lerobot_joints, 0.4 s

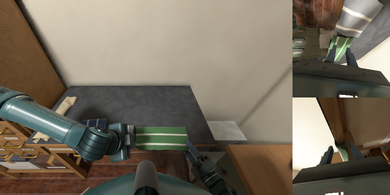R joints -35 16 -4 109 -35 22 134, 362 -186 849, 91 42 -3, -3 -1 -100, 52. L joints 91 36 -119 139 -148 65 35, 347 58 938, 47 -30 -83, 88 16 44, 30. Torso joints 445. Base. Head 0 42. Camera 113 0 1380, 74 0 -67, 0 -100 0
{"right_j1.pos": -34.9, "right_j2.pos": 16.2, "right_j3.pos": -3.9, "right_j4.pos": 109.0, "right_j5.pos": -35.1, "right_j6.pos": 21.7, "right_j7.pos": 134.0, "right_grip.pos": 47, "left_j1.pos": 90.5, "left_j2.pos": 35.9, "left_j3.pos": -118.7, "left_j4.pos": 138.8, "left_j5.pos": -147.8, "left_j6.pos": 65.3, "left_j7.pos": 34.8, "left_grip.pos": 27, "t1.pos": 445.4, "forward.pos": 0.0, "left.pos": 0.0, "turn_left.pos": 0.0, "pan.pos": 0.1, "tilt.pos": 42.1}

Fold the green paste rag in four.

{"right_j1.pos": -35.5, "right_j2.pos": 17.0, "right_j3.pos": -4.2, "right_j4.pos": 110.8, "right_j5.pos": -34.9, "right_j6.pos": 20.2, "right_j7.pos": 134.4, "right_grip.pos": 47, "left_j1.pos": 90.5, "left_j2.pos": 35.9, "left_j3.pos": -118.7, "left_j4.pos": 138.7, "left_j5.pos": -147.7, "left_j6.pos": 65.2, "left_j7.pos": 34.8, "left_grip.pos": 27, "t1.pos": 445.4, "forward.pos": 0.0, "left.pos": 0.0, "turn_left.pos": 0.0, "pan.pos": 0.0, "tilt.pos": 42.1}
